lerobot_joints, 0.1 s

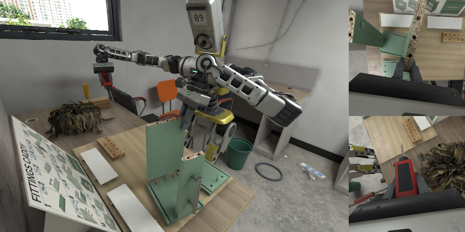R joints 70 85 -57 83 -61 94 -72, 403 -444 243, 15 53 -84, 96 -29 -1, 42. L joints 79 50 -57 112 79 -101 41, 464 203 256, 32 -9 -94, -27 -96 0, 16. Torso joints 355. Base. Camera 869 530 533, -67 -60 -43, -69 72 6
{"right_j1.pos": 70.2, "right_j2.pos": 85.5, "right_j3.pos": -57.3, "right_j4.pos": 82.9, "right_j5.pos": -60.6, "right_j6.pos": 93.8, "right_j7.pos": -71.5, "right_grip.pos": 38, "left_j1.pos": 78.7, "left_j2.pos": 50.1, "left_j3.pos": -56.9, "left_j4.pos": 112.5, "left_j5.pos": 78.5, "left_j6.pos": -100.7, "left_j7.pos": 40.8, "left_grip.pos": 14, "t1.pos": 355.4, "forward.pos": 0.0, "left.pos": 0.0, "turn_left.pos": 0.0}

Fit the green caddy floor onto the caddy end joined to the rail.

{"right_j1.pos": 70.3, "right_j2.pos": 85.6, "right_j3.pos": -57.2, "right_j4.pos": 83.0, "right_j5.pos": -60.5, "right_j6.pos": 93.9, "right_j7.pos": -71.5, "right_grip.pos": 29, "left_j1.pos": 77.8, "left_j2.pos": 51.0, "left_j3.pos": -56.8, "left_j4.pos": 113.6, "left_j5.pos": 77.9, "left_j6.pos": -99.6, "left_j7.pos": 40.6, "left_grip.pos": 0, "t1.pos": 355.6, "forward.pos": 0.0, "left.pos": -0.1, "turn_left.pos": 0.0}
